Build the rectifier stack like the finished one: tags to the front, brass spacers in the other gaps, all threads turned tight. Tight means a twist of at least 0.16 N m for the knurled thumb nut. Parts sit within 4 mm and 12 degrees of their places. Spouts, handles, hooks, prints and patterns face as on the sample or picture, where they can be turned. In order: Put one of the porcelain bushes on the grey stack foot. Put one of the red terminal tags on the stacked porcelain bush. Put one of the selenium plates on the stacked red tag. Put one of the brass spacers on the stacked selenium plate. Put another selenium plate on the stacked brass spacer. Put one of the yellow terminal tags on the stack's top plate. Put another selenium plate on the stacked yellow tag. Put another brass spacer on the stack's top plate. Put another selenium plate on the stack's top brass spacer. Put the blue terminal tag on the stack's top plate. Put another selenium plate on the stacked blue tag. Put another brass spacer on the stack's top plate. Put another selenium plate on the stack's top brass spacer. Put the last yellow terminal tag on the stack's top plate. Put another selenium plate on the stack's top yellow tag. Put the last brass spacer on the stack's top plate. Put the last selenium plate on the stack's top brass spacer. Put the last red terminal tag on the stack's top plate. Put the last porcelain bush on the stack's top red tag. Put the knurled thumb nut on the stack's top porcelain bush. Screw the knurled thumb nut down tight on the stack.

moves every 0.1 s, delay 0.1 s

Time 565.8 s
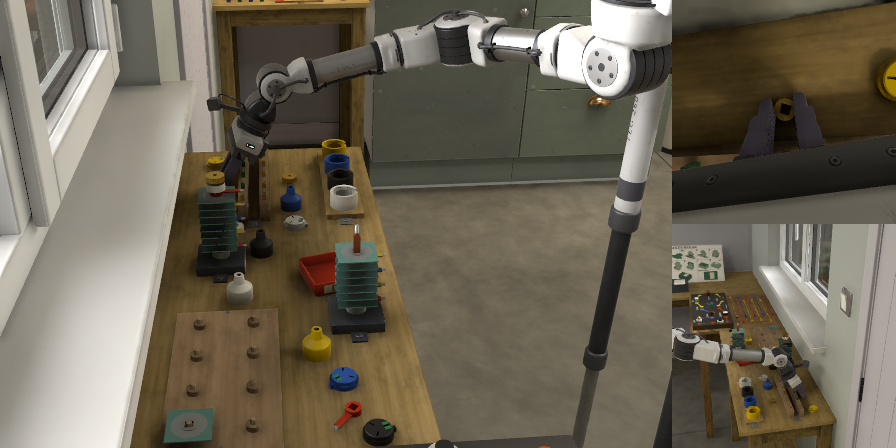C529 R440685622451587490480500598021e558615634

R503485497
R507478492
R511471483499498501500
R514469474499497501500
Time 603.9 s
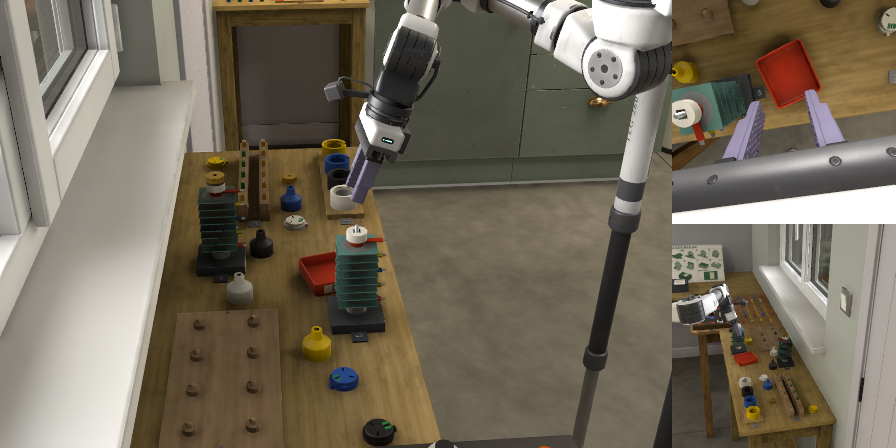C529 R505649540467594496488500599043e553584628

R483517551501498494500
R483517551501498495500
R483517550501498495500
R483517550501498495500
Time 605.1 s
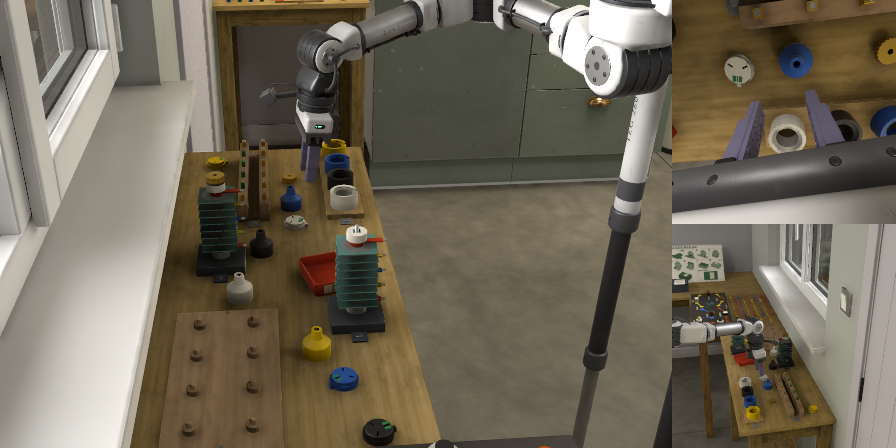C529 R484670601489599497479500598043e571597643

R483517550501498495500
R484515547502498495500
R486514541502498496500
R490510530502499497500
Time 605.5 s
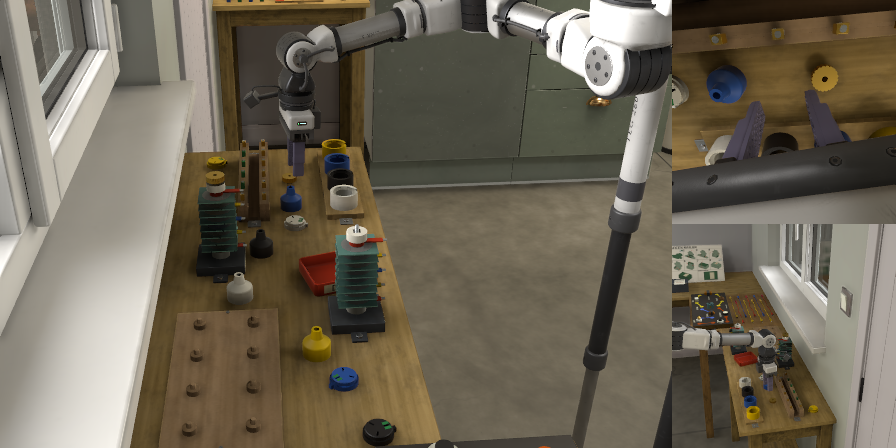C529 R478677621497600499476501597043e567602641

R494506520
R497503509
R499501503500500500500
hold
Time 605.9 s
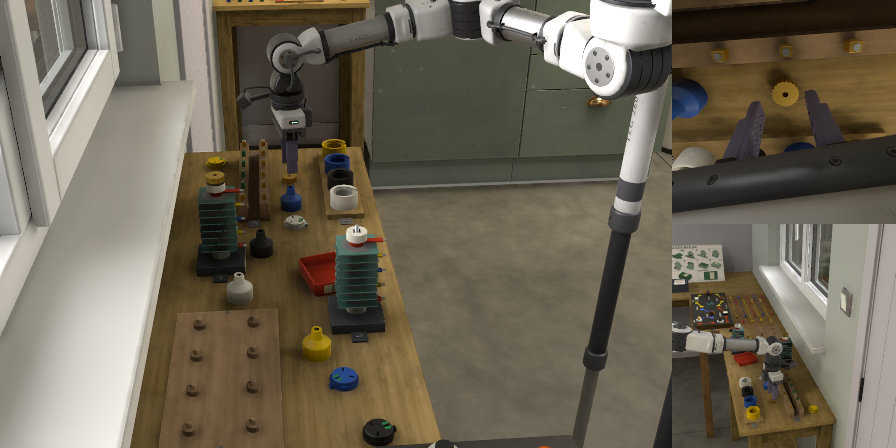C529 R475679630500600500475500597043e564604639

hold
R499503500
R499507500
R499513500
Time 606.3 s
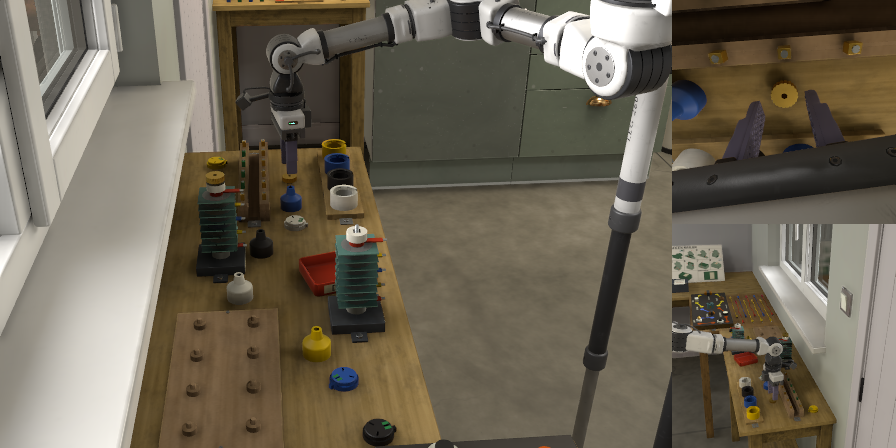C529 R475680630500600500475500597043e564604639

R499516500
R500514500
R500510500
hold
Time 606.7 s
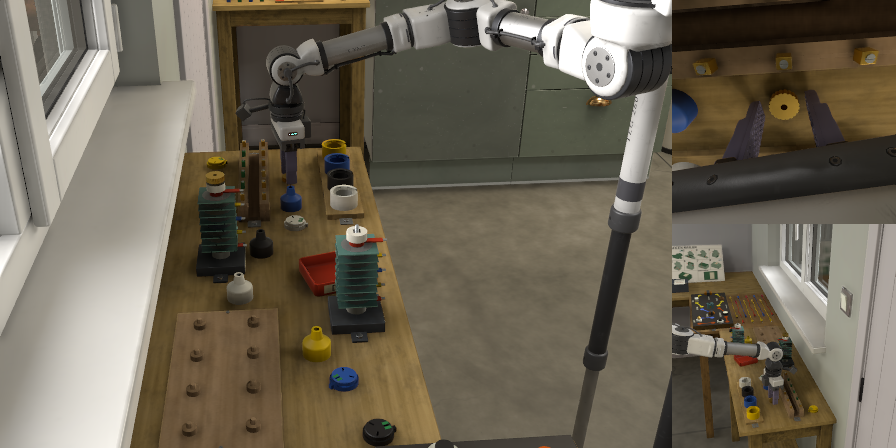C529 R474686630500600500475500597043e563607638

hold
R500500500
R500500500500500500478
hold
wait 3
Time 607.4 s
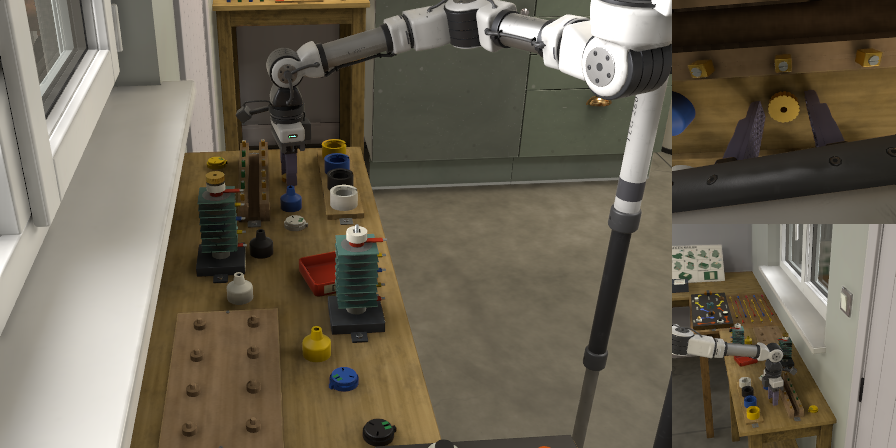C529 R474687630500600500475500597036e563608638

hold
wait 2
R500496500500499500490
R500491499
R501483496500496500500
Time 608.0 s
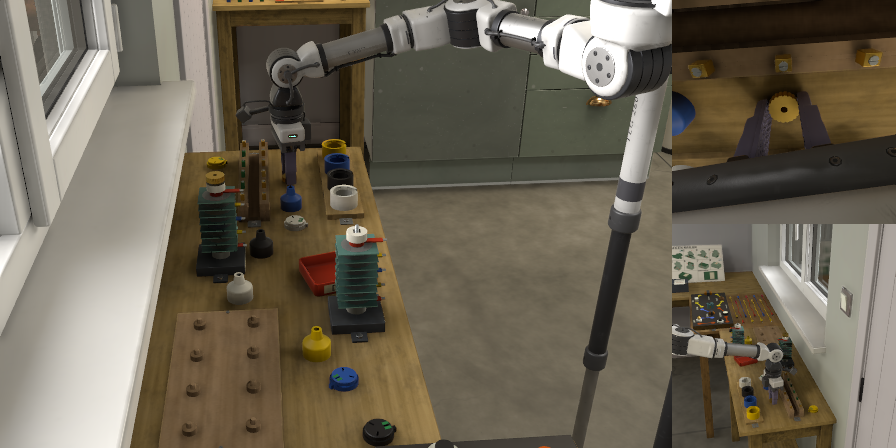C529 R474686630500600500475500597028e563608638

R502477491500492500500
R505475480500486500500
R507477470500482500500
R509481461500480500500
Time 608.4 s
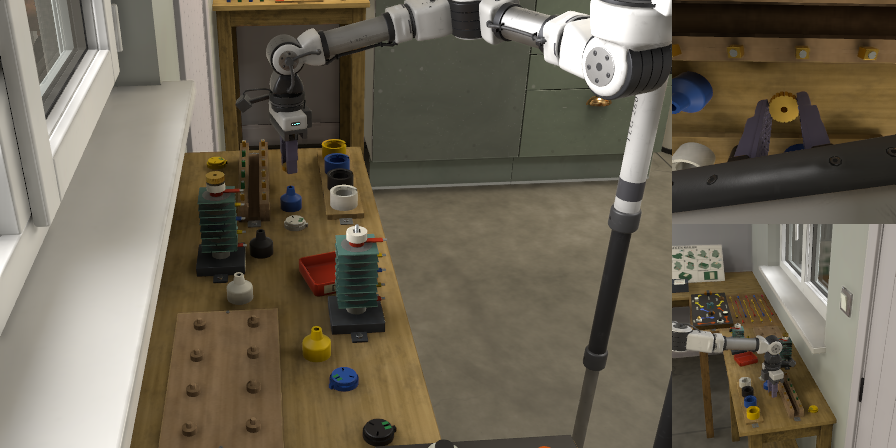C529 R475678626500600500465500594027e564603639

R510483457500480500500e500493500
R511485454500479499500e498493498
R511485453499479499500
R512486453499479499500
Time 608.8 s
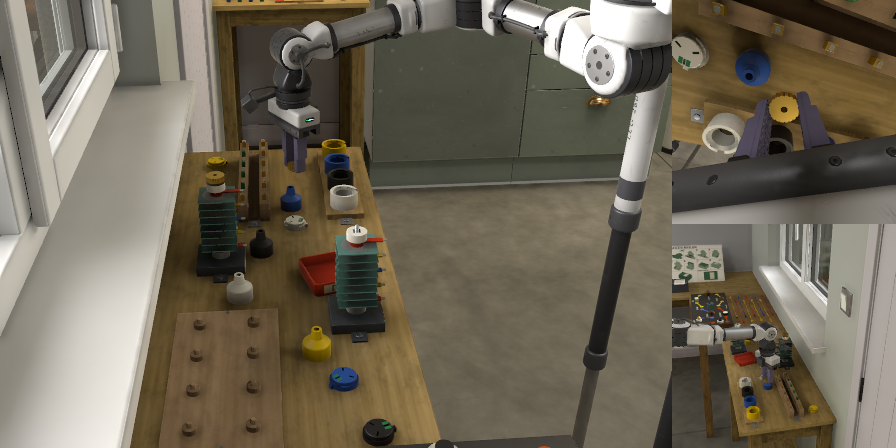C529 R479671609500600501440499580027e564599639

R511485454499480500500
R511485453500479500500
R511485453500479500500
R512485454500479500500
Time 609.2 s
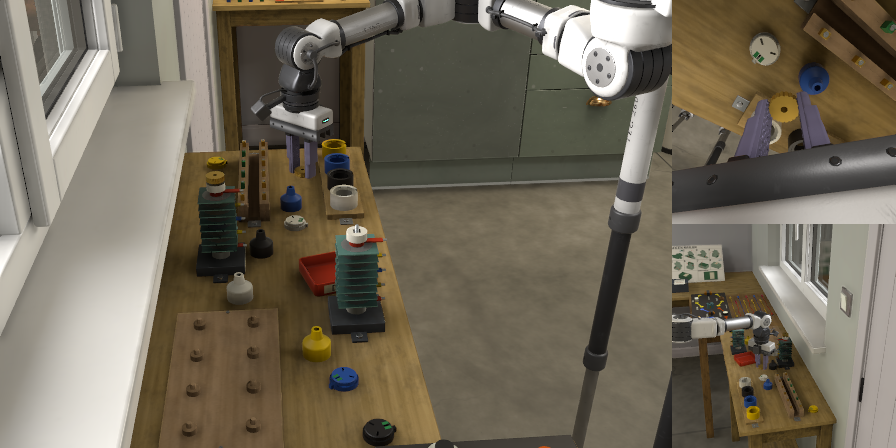C529 R483665591500600500420500559027e561595637

R512486455499480500500
R512485455499480500500
R512485454500479500500
R512485454500479500500
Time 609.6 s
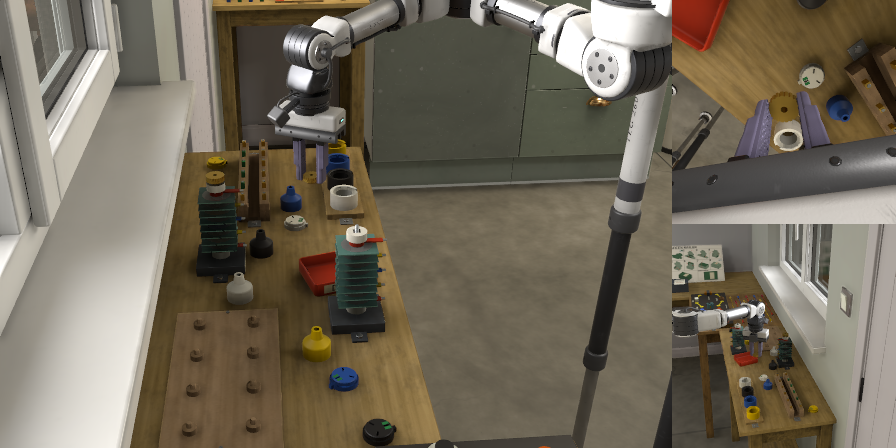C529 R488659572500600500406500534027e556592632

R511486455500480499500
R511486455500480499500
R511485455500479500500
R512485455499479500500
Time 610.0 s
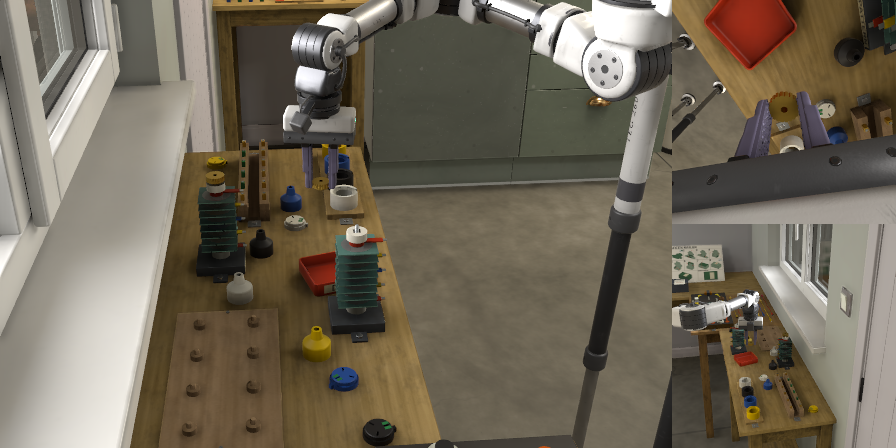C529 R493654554500600500400500506027e549589625

R512485455499479500500
R512485456500480500500
R512486456500480500500
R511486456500479500500
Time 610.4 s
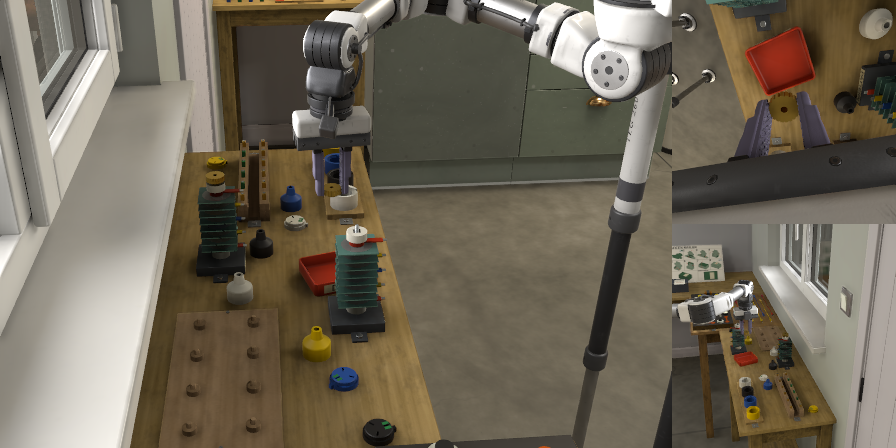C529 R498648536500600500403500477027e541586616

R511487457500479500500
R510491461500481500500
R509497466499484500500
R506502477499488500500
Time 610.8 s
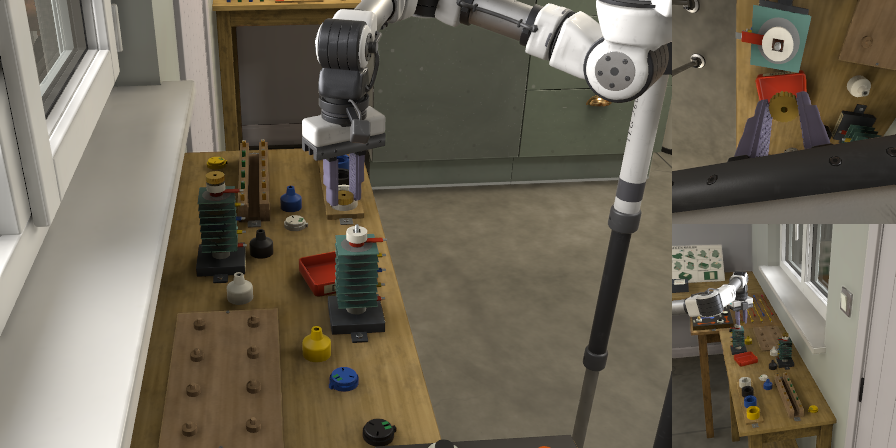C529 R502643519500600500413500451027e534584604

R504504487499493500500
R501503495500497500500
hold
hold
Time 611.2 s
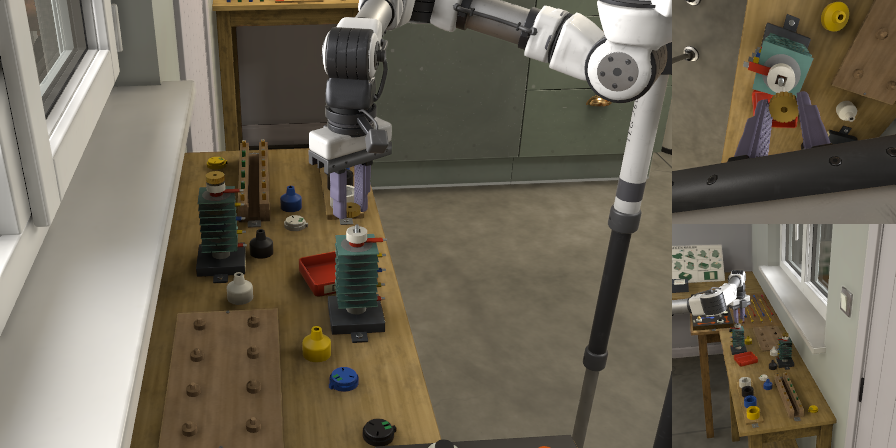C529 R504644512500600500419500441027e532586599

R500500500
hold
R501500499
R503500497
R504500494
R505500492
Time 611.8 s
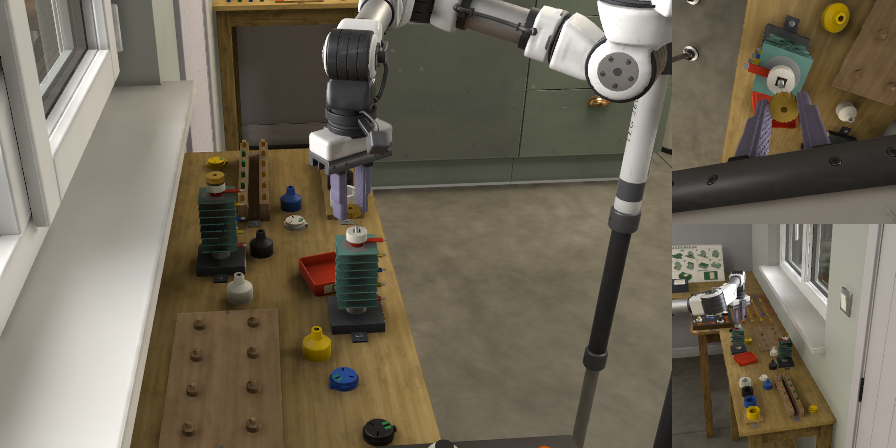C529 R504644511500600500420500441027e531586599

R505501493
R504502495
R502503498
R501505499
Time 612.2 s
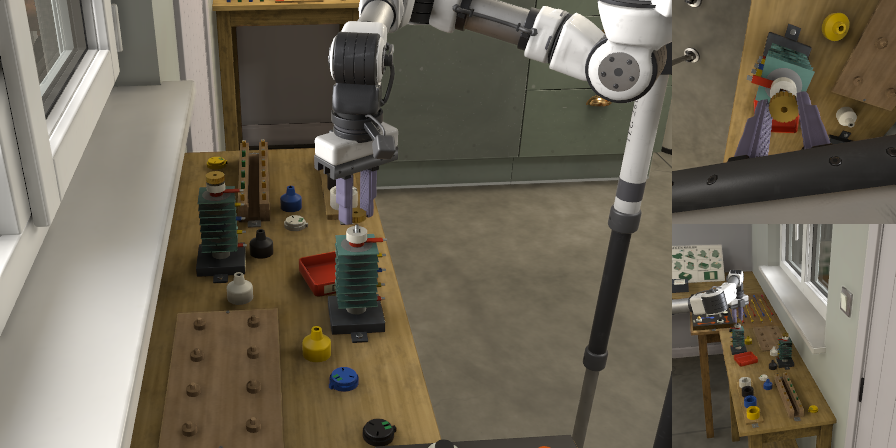C529 R506644509500600500419500441027e531585597

R500506500
R500506500
R500505500
R500505500
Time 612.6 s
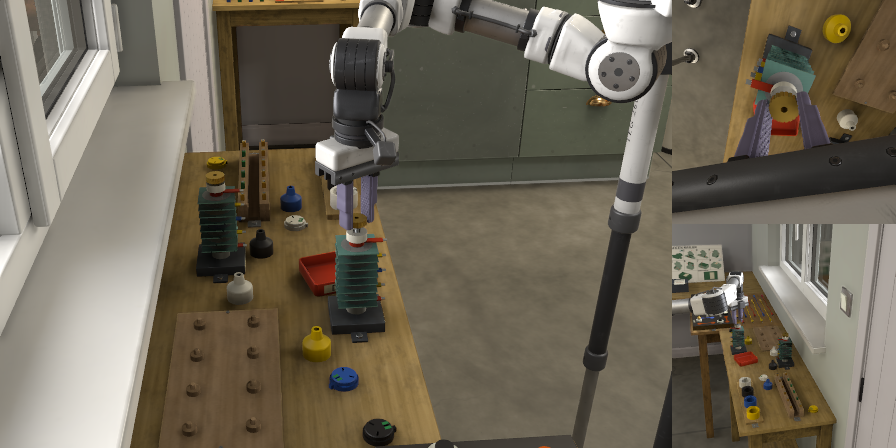C529 R506646509500600500420500441027e530586596

hold
R500502500
hold
hold
R500502500500513500500
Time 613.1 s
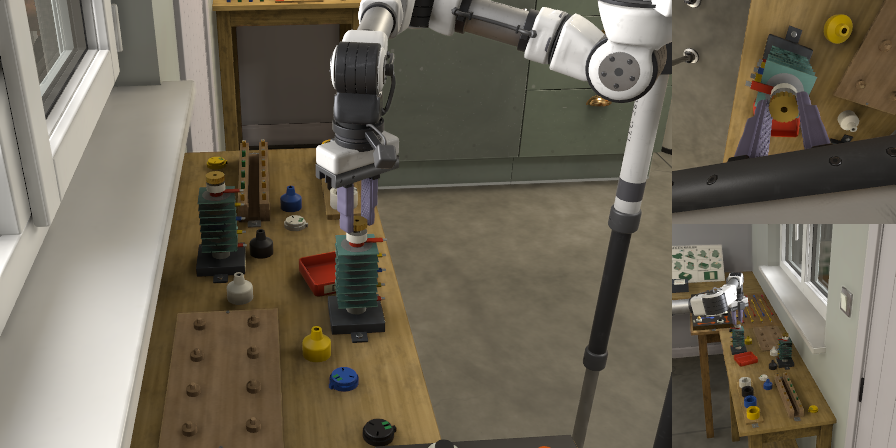C529 R506647509500600500420500441027e530587596

R500502500500528500500
R500502500500543500500e500497499
R500502500500551500500
R500502500500556500500
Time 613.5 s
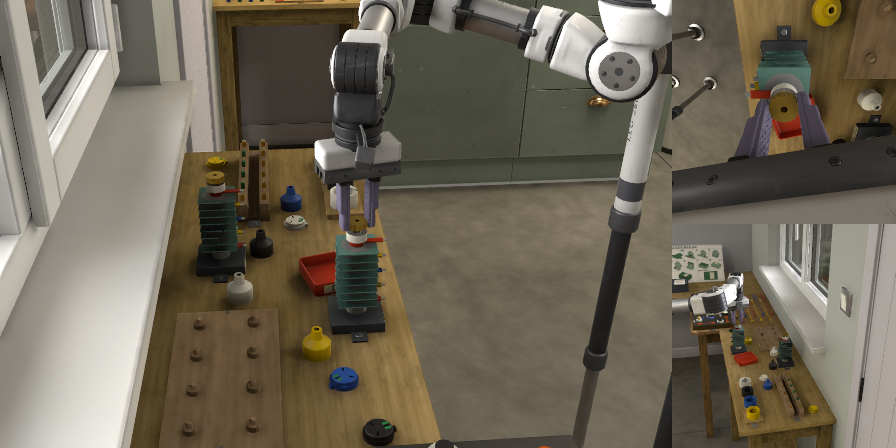C529 R506647508500600500402500478027e530586596

R500502500500557500500
R500502500501557500500
R500502500501556500500
R500502500501556500500
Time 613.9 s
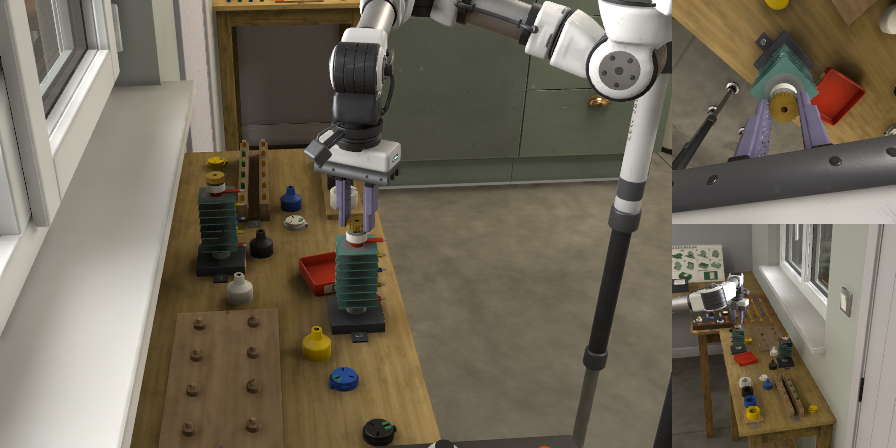C529 R506647508500600500415500552027e531582596

R501502500500557500500
R501502500501557500500
R501502500501557500500
R501502500501557500500e501496499
